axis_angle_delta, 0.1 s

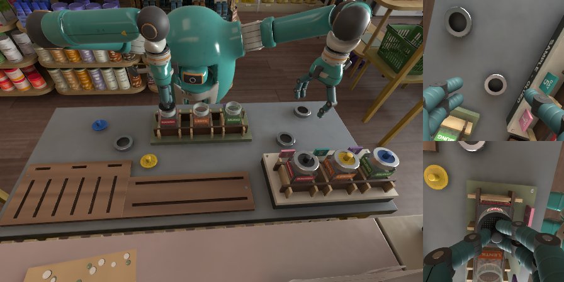R 403 -106 138, -4 0 -100, -99 -12 4, 4, tips 0 -10 144, 12 11 146, -12 11 146. L 453 336 154, 0 -1 -100, 95 32 0, 77, tips 0 48 145, 12 -47 147, -12 -47 147. Base. Camera 941 -35 595, -63 9 -77, 10 99 4

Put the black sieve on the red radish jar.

right position: 0.1 0.0 -0.5; rotation: 0.11 0.70 0.71 0.7; gripper: 0.0; thumb: 0.0 0.8 -0.3; index: 0.0 -0.6 -0.2; middle: 0.0 -0.7 -0.2
left gripper: 7.8; thumb: 0.0 0.0 0.0; index: 0.0 -0.1 0.0; middle: 0.0 -0.1 0.0
